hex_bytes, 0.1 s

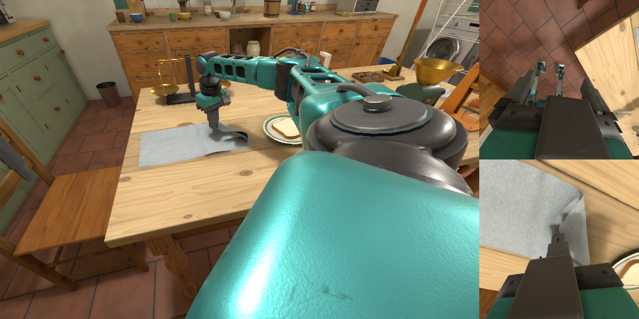R -94 394 632, -2 100 3, 69 -1 73, 2. L -335 204 158, 0 100 0, 50 0 87, 94. Camera 446, 0 67 75, 100 0 0

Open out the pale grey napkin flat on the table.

8368567B17EF893858FAB800800800800800800000
